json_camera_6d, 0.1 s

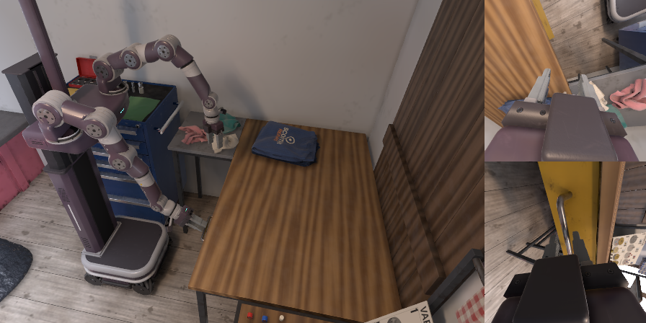R -183 297 1414, 83 51 21, 52 -59 -62, 30. L -131 -89 1491, 5 81 58, -73 -37 58, 56. Base. Camera 1865, 3 -77 -64
{"right": {"position": [-0.183, 0.297, 1.414], "rotation": [0.187, -0.624, 0.759, 0.518, -0.594, -0.616], "gripper": 0.030}, "left": {"position": [-0.131, -0.089, 1.491], "rotation": [-0.682, 0.449, -0.578, -0.730, -0.367, 0.577], "gripper": 0.056}, "base": [0.000, 0.000, 0.000]}

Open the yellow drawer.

{"right": {"position": [-0.171, 0.304, 1.417], "rotation": [0.187, -0.624, 0.758, 0.521, -0.592, -0.615], "gripper": 0.030}, "left": {"position": [-0.131, -0.089, 1.491], "rotation": [-0.682, 0.447, -0.579, -0.730, -0.368, 0.576], "gripper": 0.056}, "base": [0.000, 0.000, 0.000]}
